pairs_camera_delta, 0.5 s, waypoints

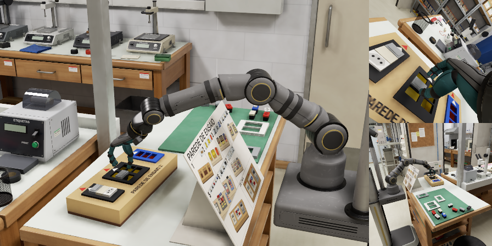R -194 127 1521, 0 92 38, -91 -15 38, 38, tips 13 15 105, 18 65 105, 4 66 105. Base. Camera 793, 0 -93 -38

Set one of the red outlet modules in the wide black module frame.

position x=+0 y=+1 z=-1 grip=-1 thumb thumb_x=+0 thumb_y=-1 thumb_z=+0 index index_x=+0 index_y=-1 index_z=+0 middle middle_x=+0 middle_y=-1 middle_z=+0 | base forward=+1 left=-22 turn_left=+0.0
